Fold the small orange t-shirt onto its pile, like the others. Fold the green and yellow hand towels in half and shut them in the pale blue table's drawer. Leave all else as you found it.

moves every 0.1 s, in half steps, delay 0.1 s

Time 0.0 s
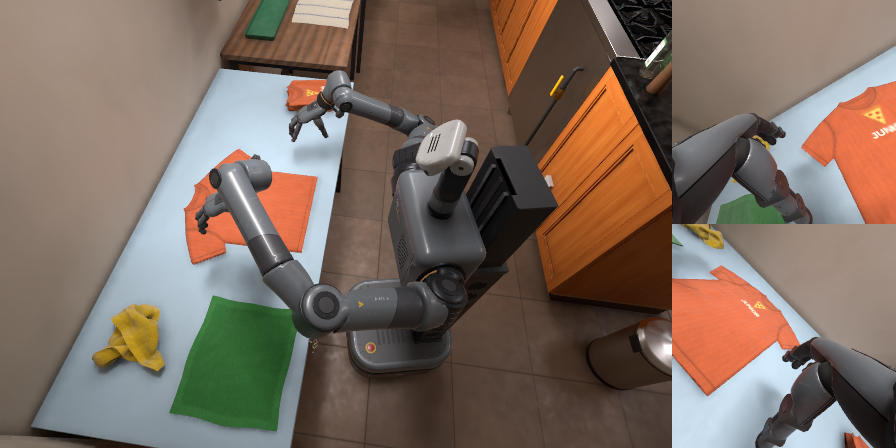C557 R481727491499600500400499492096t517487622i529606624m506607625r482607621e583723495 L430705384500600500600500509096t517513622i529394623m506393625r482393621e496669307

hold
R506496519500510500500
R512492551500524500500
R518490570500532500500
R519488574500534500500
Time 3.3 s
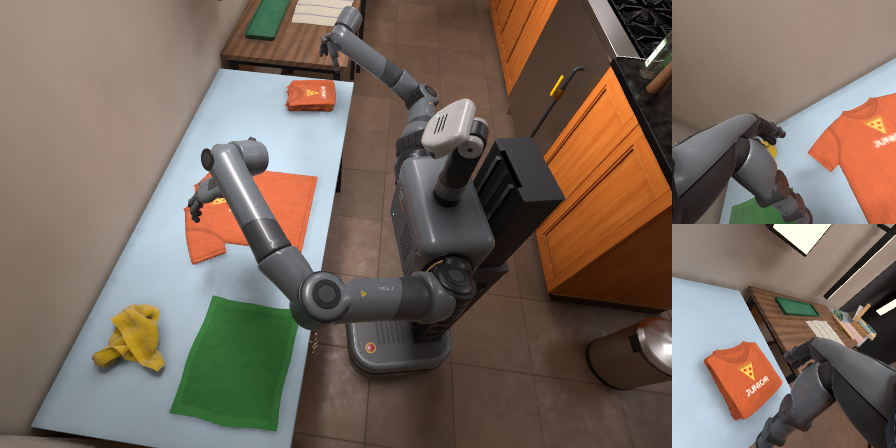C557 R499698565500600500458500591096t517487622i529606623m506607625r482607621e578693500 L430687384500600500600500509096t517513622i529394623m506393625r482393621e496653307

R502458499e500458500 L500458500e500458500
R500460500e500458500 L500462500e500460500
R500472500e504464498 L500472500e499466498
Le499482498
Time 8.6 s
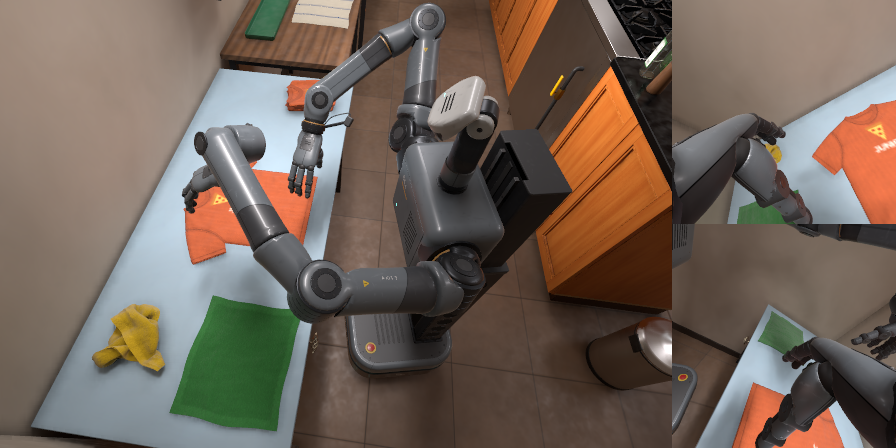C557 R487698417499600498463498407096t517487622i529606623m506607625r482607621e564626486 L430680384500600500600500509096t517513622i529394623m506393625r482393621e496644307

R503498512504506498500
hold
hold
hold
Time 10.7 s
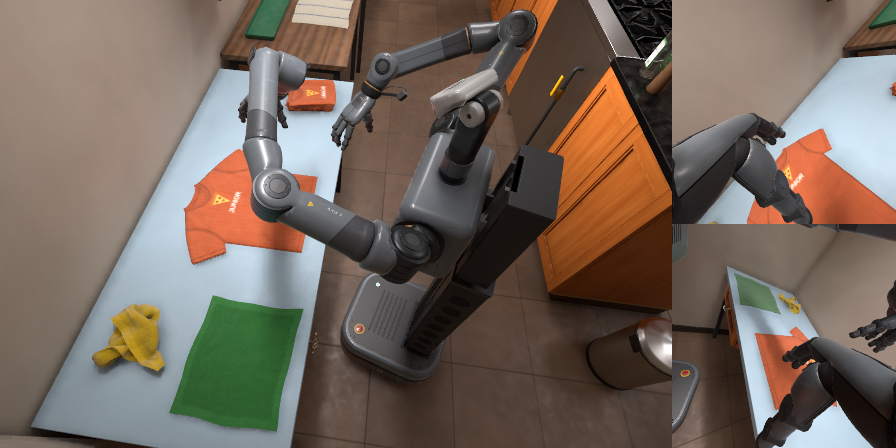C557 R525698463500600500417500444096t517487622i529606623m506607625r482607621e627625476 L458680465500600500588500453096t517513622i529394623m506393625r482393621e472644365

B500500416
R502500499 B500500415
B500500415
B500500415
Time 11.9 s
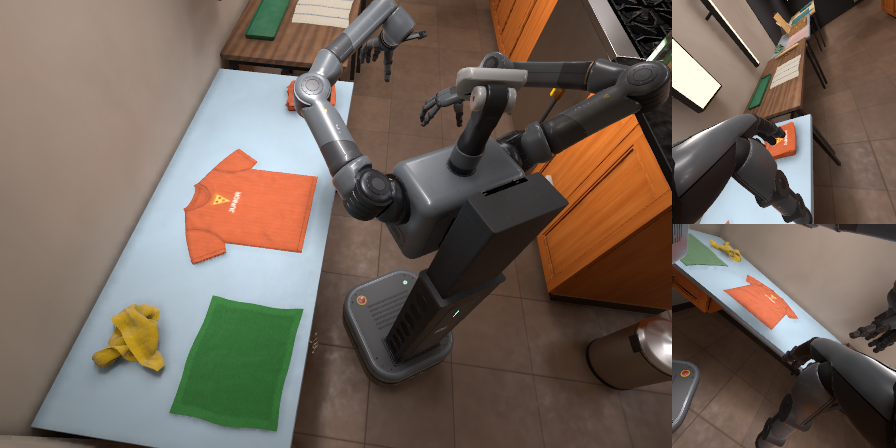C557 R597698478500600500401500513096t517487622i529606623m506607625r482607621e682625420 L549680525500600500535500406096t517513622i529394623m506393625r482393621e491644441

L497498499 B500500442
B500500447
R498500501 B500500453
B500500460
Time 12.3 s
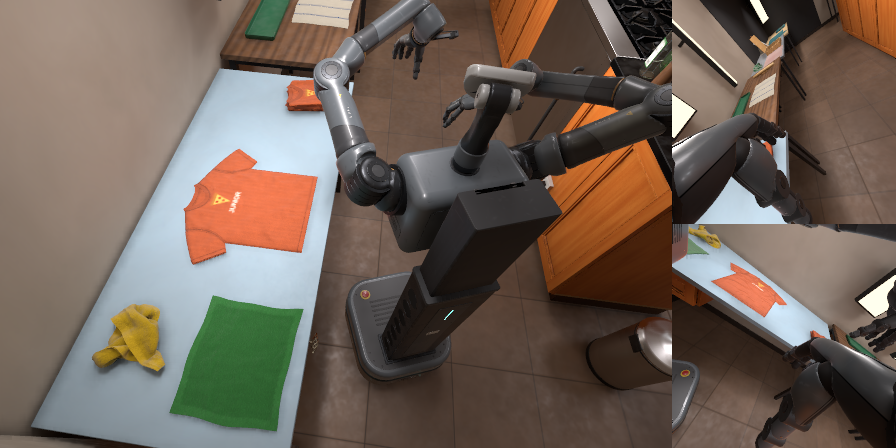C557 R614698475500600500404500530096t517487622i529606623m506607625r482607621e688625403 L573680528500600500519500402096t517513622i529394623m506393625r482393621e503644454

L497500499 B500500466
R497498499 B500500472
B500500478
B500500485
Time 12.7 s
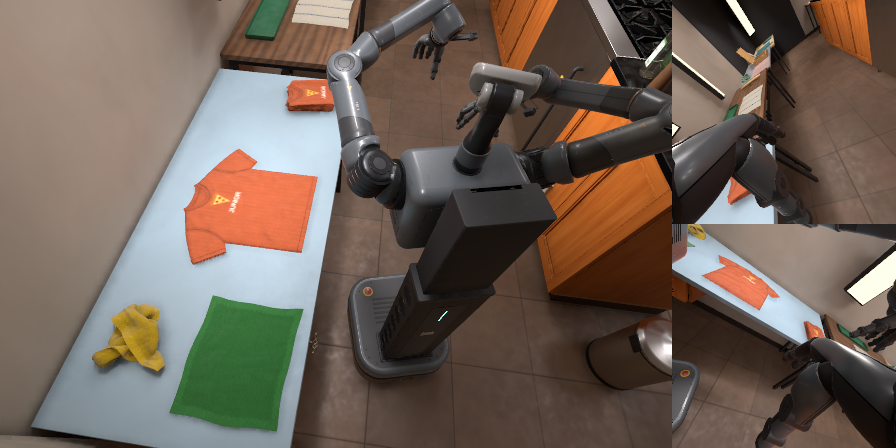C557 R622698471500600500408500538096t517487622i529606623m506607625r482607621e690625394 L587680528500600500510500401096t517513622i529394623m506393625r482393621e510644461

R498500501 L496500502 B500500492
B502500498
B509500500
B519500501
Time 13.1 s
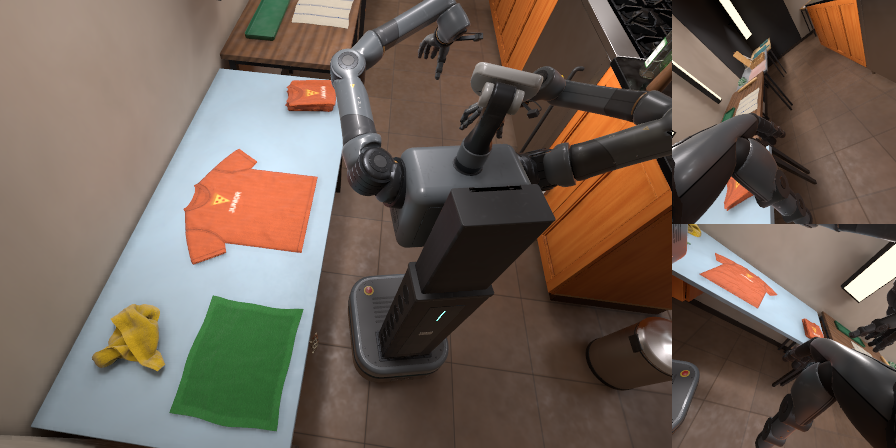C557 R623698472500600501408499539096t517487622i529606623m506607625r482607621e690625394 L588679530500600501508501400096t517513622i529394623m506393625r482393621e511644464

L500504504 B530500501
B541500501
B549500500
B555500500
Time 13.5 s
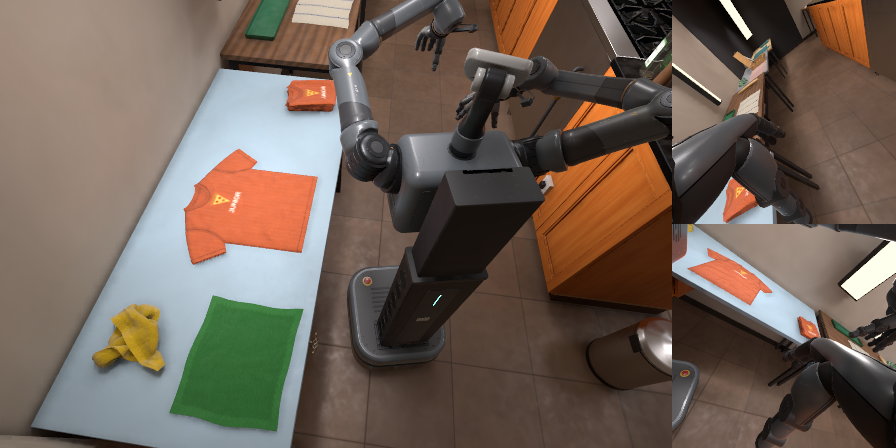C557 R622698489500600500408500539096t517487622i529606623m506607625r482607621e688625410 L587680546500600501509501400096t517513622i529394623m506393625r482393621e509644480

B561500500
B565500500
B566500500
B565500500
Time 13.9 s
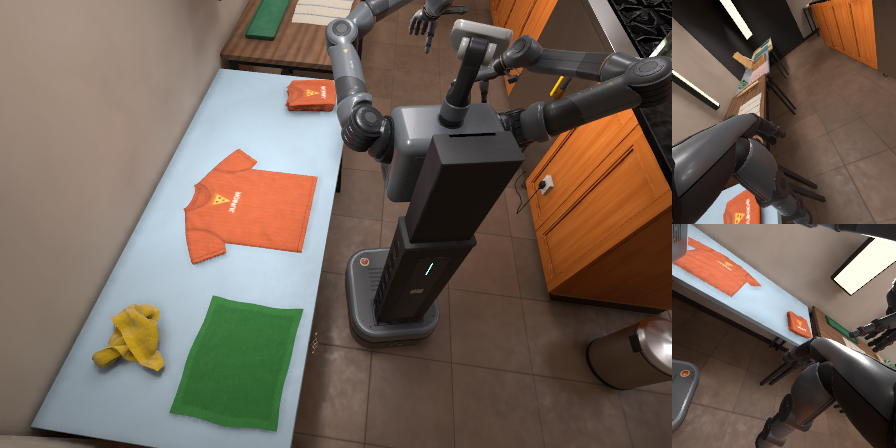C557 R619698517500600500408500539096t517487622i529606623m506607625r482607621e686625438 L584680574500600500509500400096t517513622i529394623m506393625r482393621e507644508

B564500500
B560500499
B554500499
B547500500
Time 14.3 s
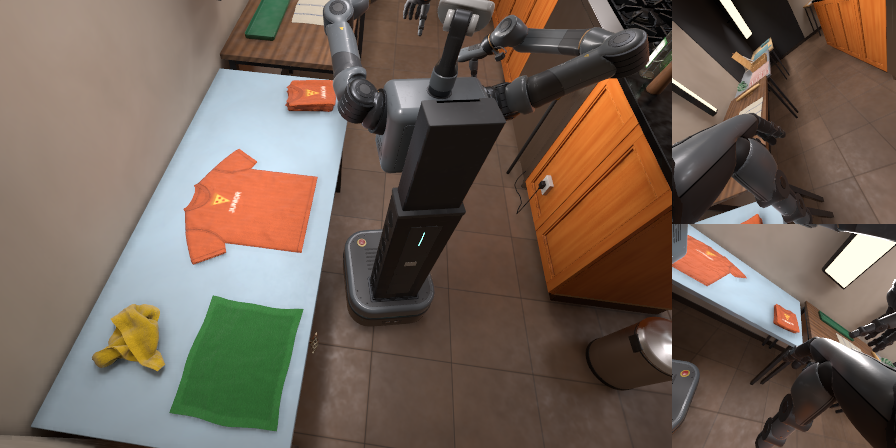C557 R617699543500600500408500539096t517487622i529606623m506607625r482607621e684625464 L582680601500600500509500400096t517513622i529394623m506393625r482393621e505644534

B539500500
B529500500
B519500500
hold
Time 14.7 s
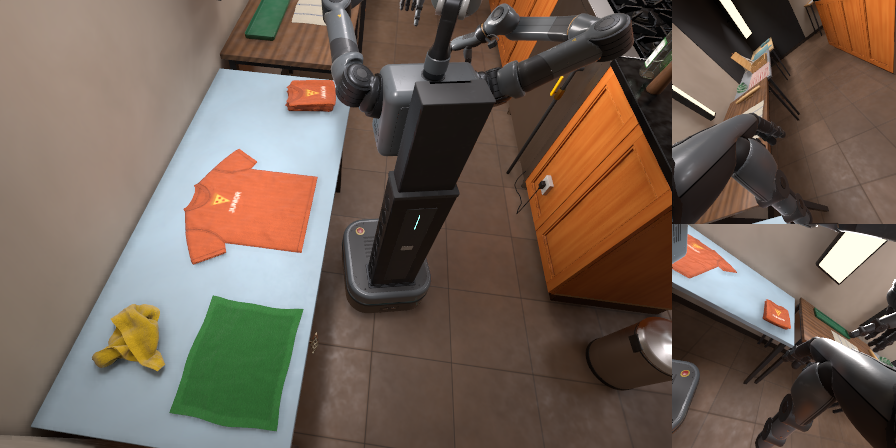C557 R616699558500600500408500539096t517487622i529606623m506607625r482607621e682625478 L581680615500600500509500400096t517513622i529394623m506393625r482393621e504644548

B501500505
B499500514
B500500527
L495502504 B500500538
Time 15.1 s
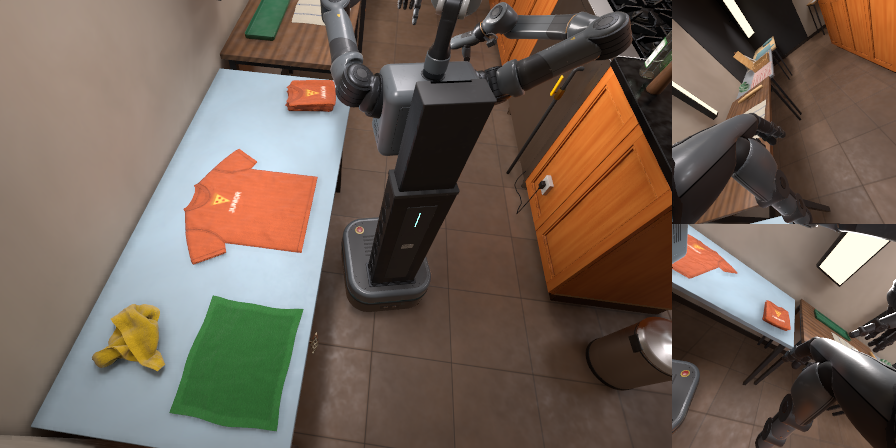C557 R611698558499600500406499534096t517487622i529606623m506607625r482607621e682625482 L574679614500600501514501401096t517513622i529394623m506393625r482393621e500644545

R493502505 B500500548
B500500556
L497498497 B500500563
B500500568
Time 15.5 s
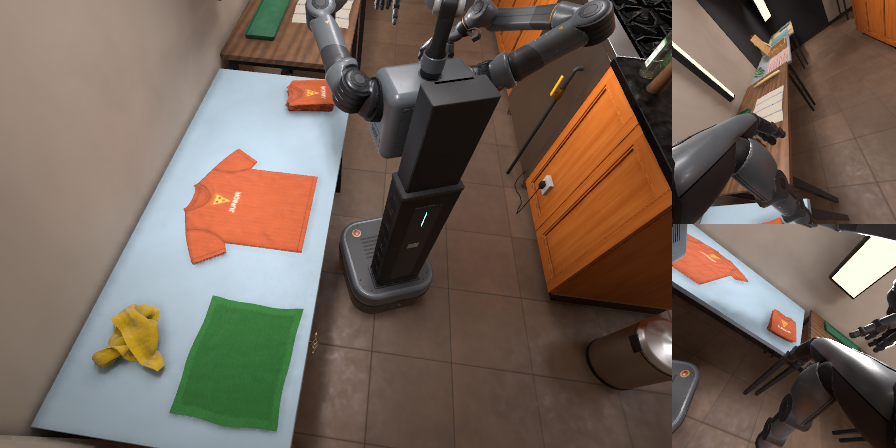C557 R596698563500600500402500520096t517487622i529606623m506607625r482607621e677625500 L550680613500600500528500404096t517513622i529394623m506393625r482393621e488644532

B500500574
B500500577
R498500501 B500500579
R497498499500498500500 B500500579
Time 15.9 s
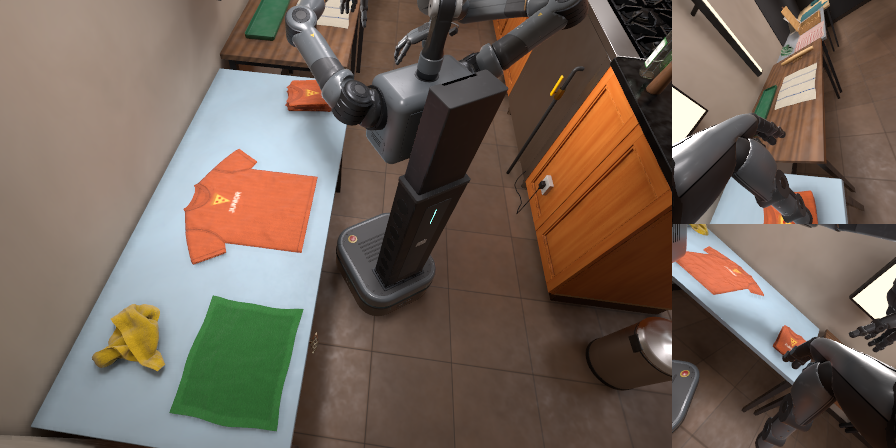C557 R569698566500600500400500494096t517487622i529606623m506607625r482607621e666625523 L512680602500600500552500415096t517513622i529394623m506393625r482393621e474644511

B500500578
R502500499 B500500574
B500500569
B500500563
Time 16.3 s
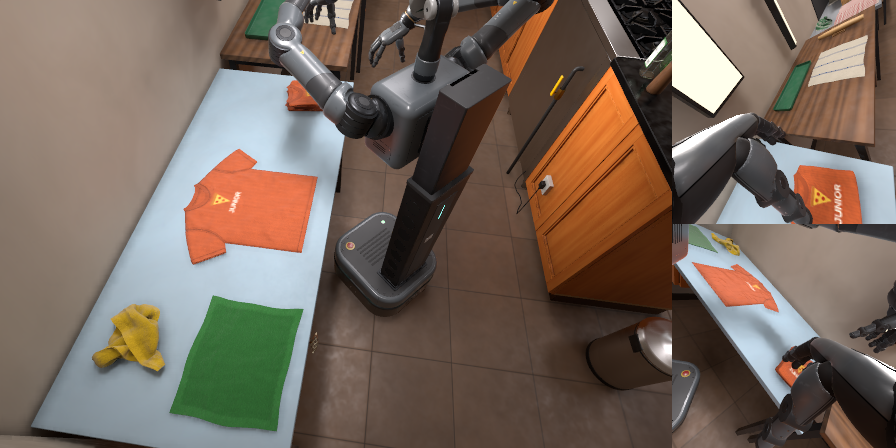C557 R549698563500600500403500474096t517487622i529606623m506607625r482607621e650626543 L486680587500600500568500426096t517513622i529394623m506393625r482393621e466644487

B500500555
B500500546
B500500536
R503500501 L503498501 B500500526
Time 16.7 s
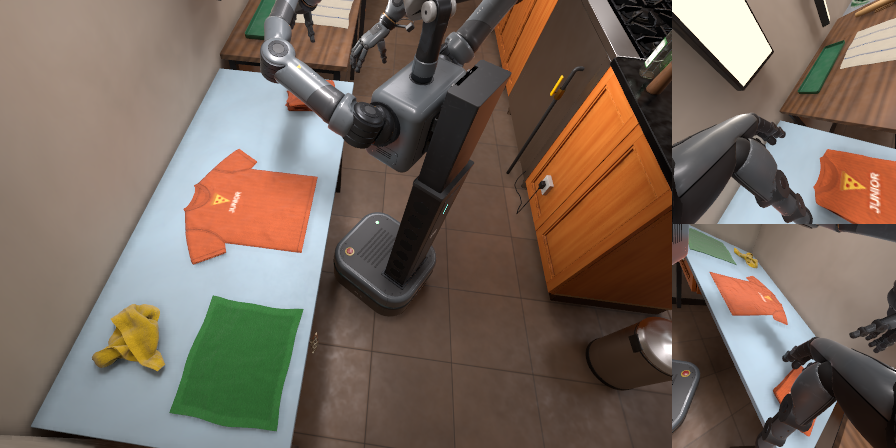C557 R534698558500600500408500460096t517487622i529606623m506607625r482607621e637626553 L469680572500600501578500437096t517513622i529394623m506393625r482393621e463644471

R503500501500502500500 L503500503 B500500515
R503500501 L505500502
hold
hold
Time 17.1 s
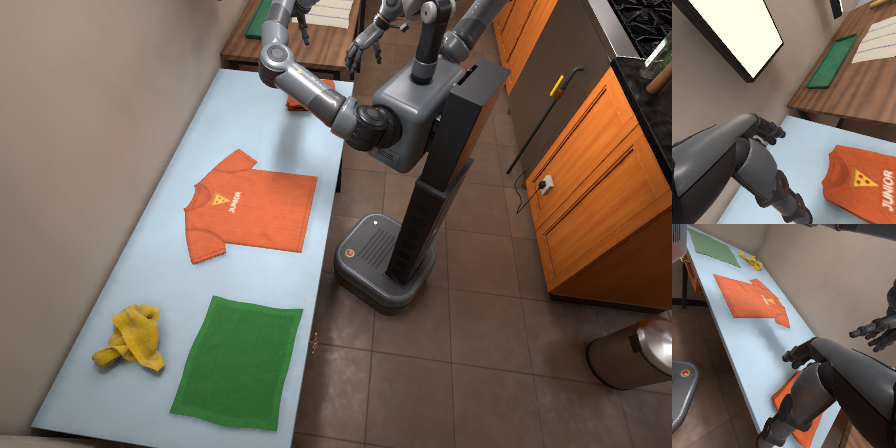C557 R532698557500600500409500458096t517487622i529606623m506607625r482607621e635625554 L467680570500600501580500439096t517513622i529394623m506393625r482393621e463644468

hold
hold
hold
L502500499
L507504501502500495500
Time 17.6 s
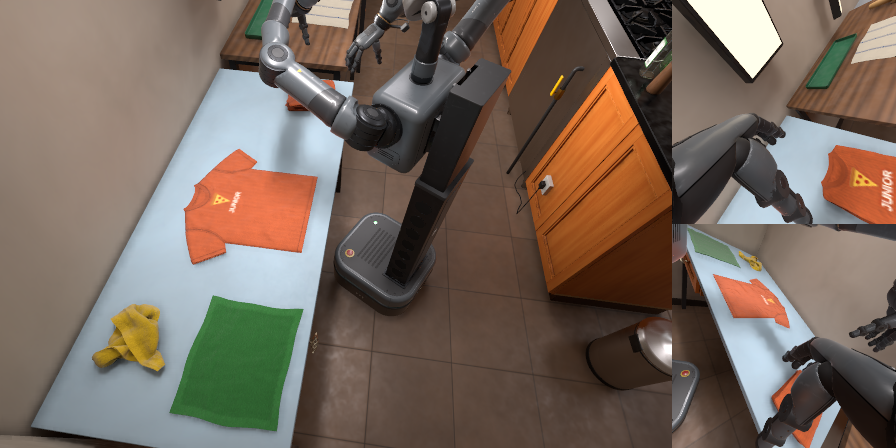C557 R532698557500600500409500458096t517487622i529606623m506607625r482607621e635625554 L467680570500600501579500439096t517513622i529394623m506393625r482393621e463644468

L514508503504498488500
L523512504506496483500
L533516506507494475500
L543518506509492468500
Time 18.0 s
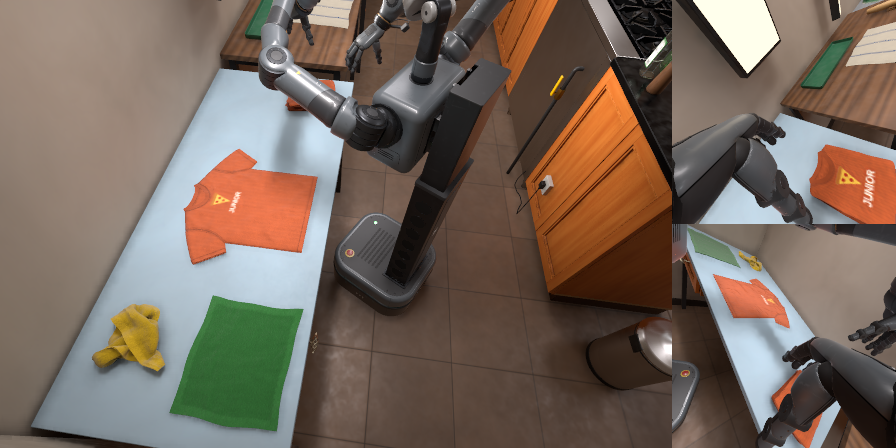C557 R532698557500600500409500458096t517487622i529606623m506607625r482607621e635625554 L472682571513599505581492441096t517513622i529394623m506393625r482393621e462647468

L552518507509490459500
L559516506511488452500e490530496
L563510507512484443500e489534494
L567502505509480438500e489542494
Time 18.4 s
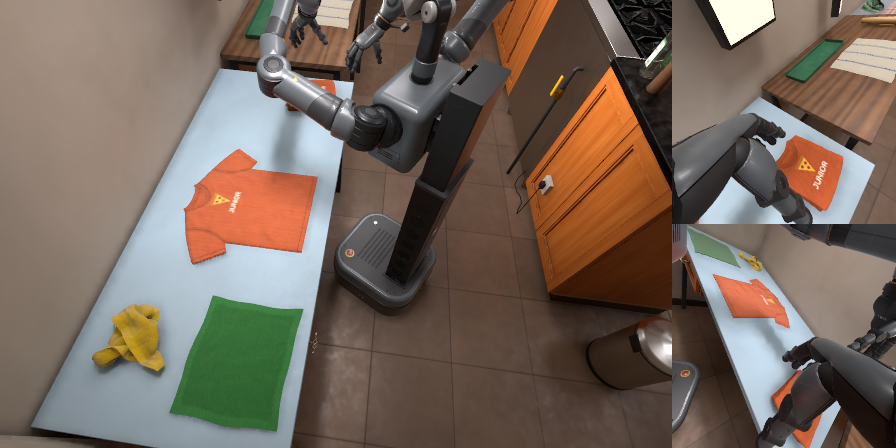C557 R532698557500600500409500458096t517487622i529606623m506607625r482607621e635625554 L486685573546588515579468448096t517513622i529394623m506393625r482393621e460654468

L569494504506476431500e490554496
L567484501503472423500e488554487
L562472499500470416500
L550458497495468409500
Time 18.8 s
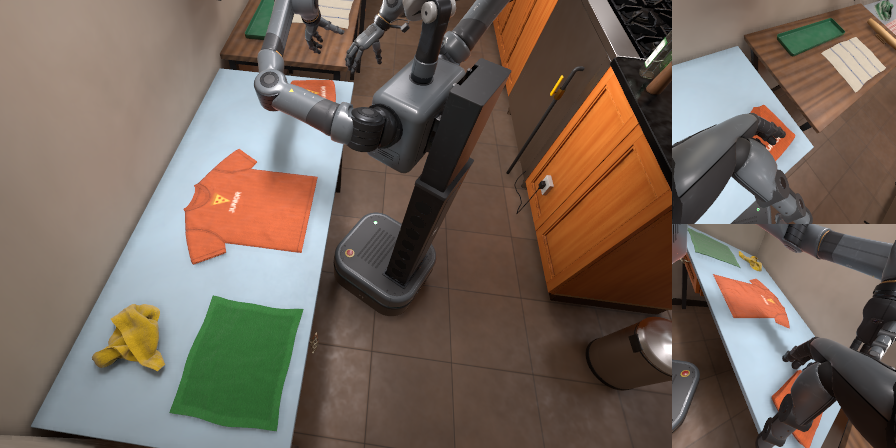C557 R532699557500600500409500458096t517487622i529606623m506607625r482607621e635626554 L502680574582549531558428461096t517513622i529394623m506393625r482393621e458666466

L537444496490466401500
L519436492483466395500
L495428489476468389500e500574474
L470426484472470382500e504578468
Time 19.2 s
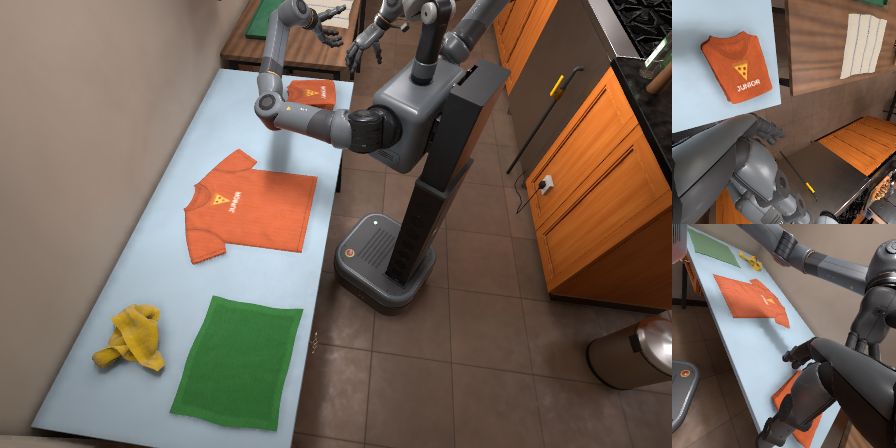C557 R532698557500600500409500458096t517487622i529606623m506607625r482607621e635626554 L507664573584485552495402481096t517513622i529394623m506393625r482393621e457682462

L443428478466474378500e509582464
L415436472461482371500e515584462
L389446465458488366500
L365464455458498359500
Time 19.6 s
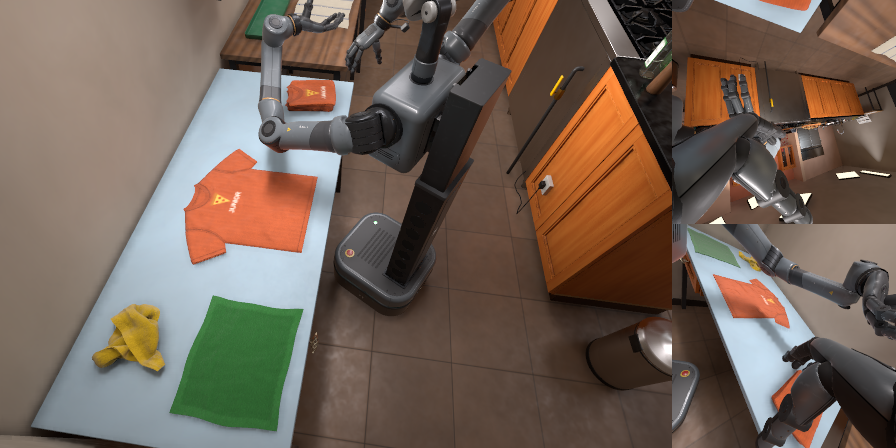C557 R532698557500600500409500458096t517487622i529606623m506607625r482607621e635625554 L487648568536444575416446499096t517513622i529394623m506393625r482393621e460699453

L349480447462506358500
L349486447471506369500e527564450
L375472462482496397500e509530453
L421454491489480440500e486490467
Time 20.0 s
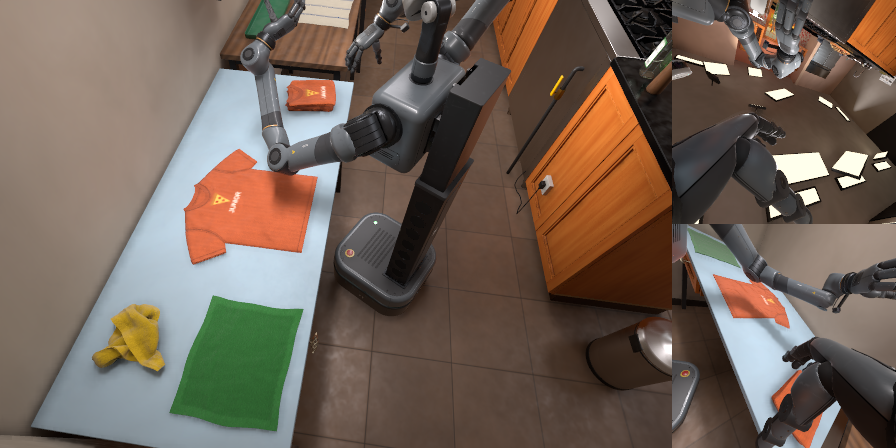C557 R532699557500600500409500458096t517487622i529606623m506607625r482607621e635625554 L454644558485454587407537504096t517513622i529394623m506393625r482393621e464711443

L469446519487468479500e471460477
L496454532481460501500e467446483
L501472530472458511500e469442482
L498490522465462514500e470440480
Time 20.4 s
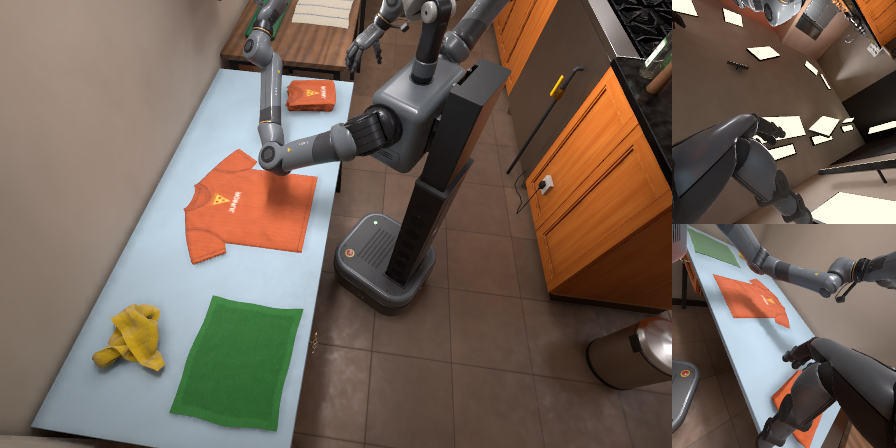C557 R532698557500600500409500458096t517487622i529606623m506607625r482607621e635625554 L449635563459468585413542474096t517513622i529394623m506393625r482393621e457701438

L492508512458464515500e473440476
L484526498451466513500e480448472
L467540477448470506500e486460467
L434550445453474485500e496484458
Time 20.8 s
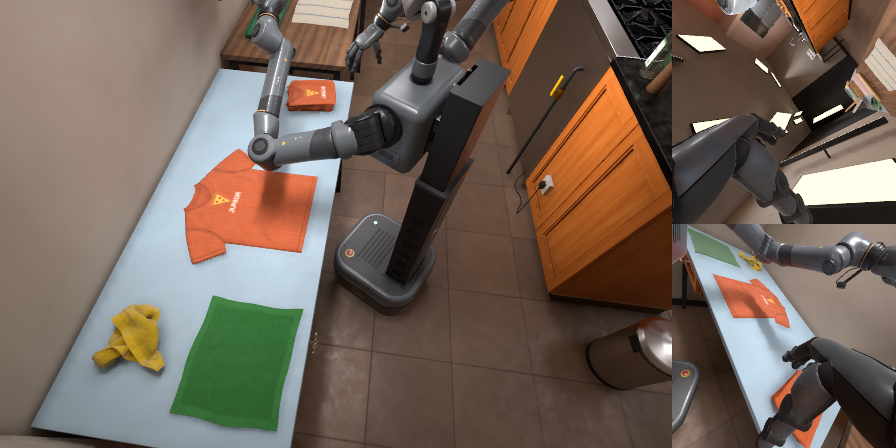C557 R532698557500600500409500458096t517487622i529606623m506607625r482607621e635625554 L444641563440493580421521442096t517513622i529394623m506393625r482393621e453691432

L402554412463478461500e507514448
L392554393473482450500e516534444
L407554387482486449500e521540446
L427554385484490450500e525540449
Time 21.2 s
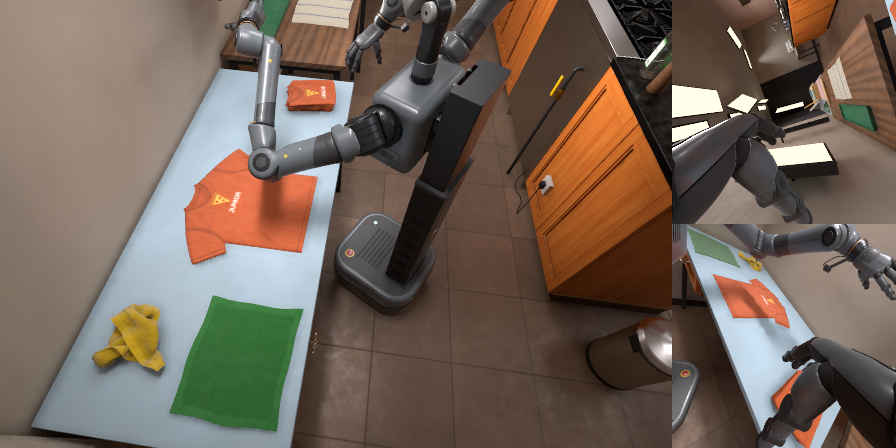C557 R532698557500600500409500458096t517487622i529606623m506607625r482607621e635625554 L422654540434531569438530427096t517513622i529394623m506393625r482393621e456696420

L448552383486494454500e526536448
L465548382488498460500e528532447
L480542383488502464500e530526447
L493540382488504466500e533522448
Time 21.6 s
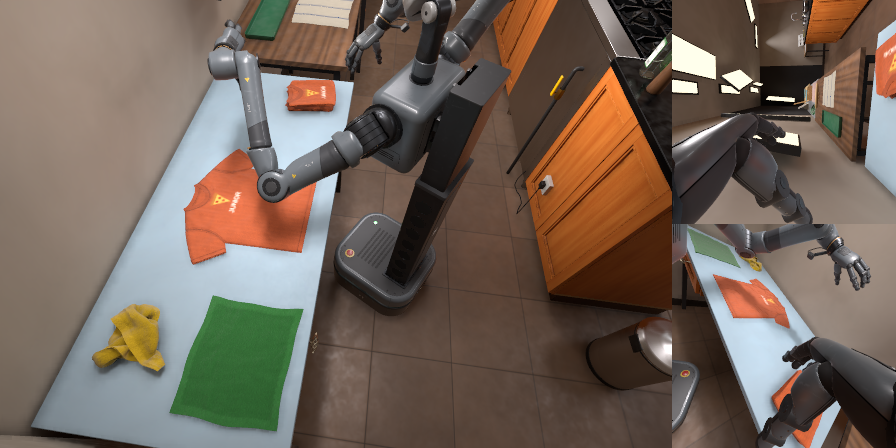C557 R532698557500600500409500458096t517487622i529606623m506607625r482607621e635625554 L415666514447556564450540423096t517513622i529394623m506393625r482393621e463704409

L500546379486502465500e536516440
L504562386481498464500e538506433
L501578402475492465500e537490427
L499588418470484464500e534478430
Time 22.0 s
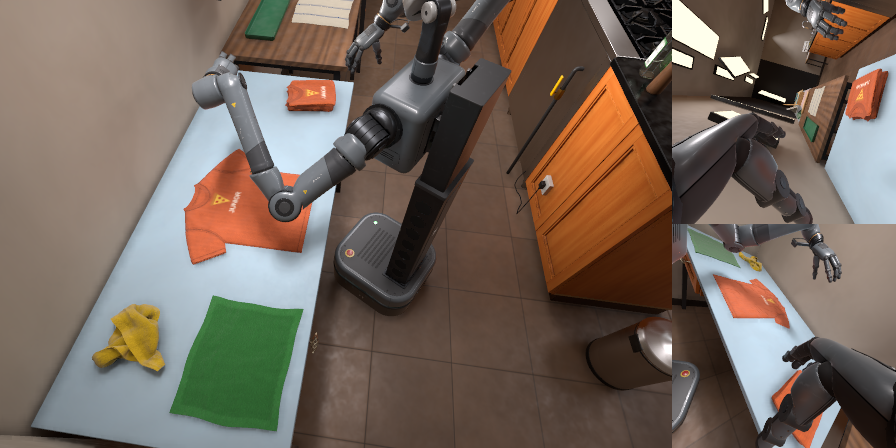C557 R532698557500600500409500458096t517487622i529606623m506607625r482607621e635625554 L416680490463575554461541417096t517513622i529394623m506393625r482393621e471705394

L500590431469480465500e532470435
L502584436468480468500e527464444
L505576442469482472500e524462452
L508570445472482473500e522462459
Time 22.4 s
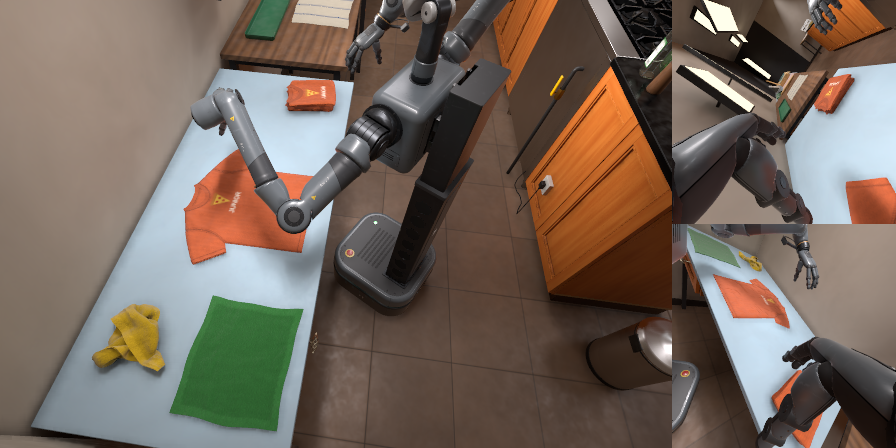C557 R532698557500600500409500458096t517487622i529606623m506607625r482607621e635625554 L417699474477593530483527405096t517513622i529394623m506393625r482393621e477699382

L509562449475482476500e522464463
L512552454476484479500e517466472
L512544461480488482500e513468478
L512536467483490485500e511470480
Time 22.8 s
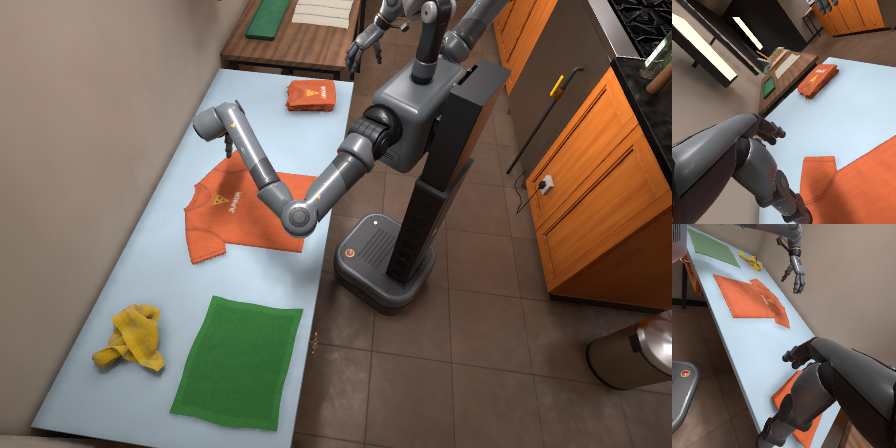C557 R532698557500600500409500458096t517487622i529606623m506607625r482607621e635625554 L419712463491599512497511401096t517513622i529394623m506393625r482393621e481691375

L510530472484490487500e507476486
L508524477487492490500e508482488
L508520482491494493500e507486491
L506512487493496494500e504490494
